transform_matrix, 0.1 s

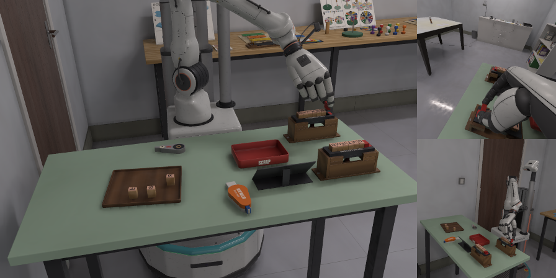R 398 434 125, -2 42 -91, 100 4 0, 6, tips 21 47 176, 22 84 178, 9 64 89, -15 61 79, -31 60 72. Camera 1561 -75 610, -89 8 -45, 11 99 -5
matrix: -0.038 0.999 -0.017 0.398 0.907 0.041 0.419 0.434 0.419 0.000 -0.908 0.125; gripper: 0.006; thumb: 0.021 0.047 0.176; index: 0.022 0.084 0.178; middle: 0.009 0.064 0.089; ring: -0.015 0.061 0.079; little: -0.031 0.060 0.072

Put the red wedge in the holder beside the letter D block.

matrix: -0.038 0.999 -0.017 0.398 0.907 0.042 0.419 0.436 0.419 0.000 -0.908 0.123; gripper: 0.000; thumb: 0.023 0.061 0.172; index: 0.024 0.071 0.173; middle: 0.009 0.064 0.090; little: -0.030 0.059 0.072
